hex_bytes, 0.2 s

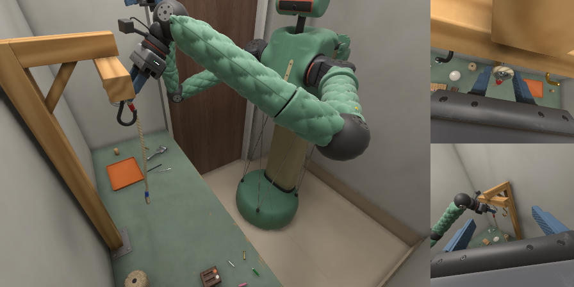R -271 44 917, -19 7 -98, -98 5 19, 110. L -228 218 499, -59 73 -35, -52 0 86, 43. Camera 823, 0 61 79, 100 0 0

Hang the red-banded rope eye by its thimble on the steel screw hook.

800800800800800800000809800883800800800B2E
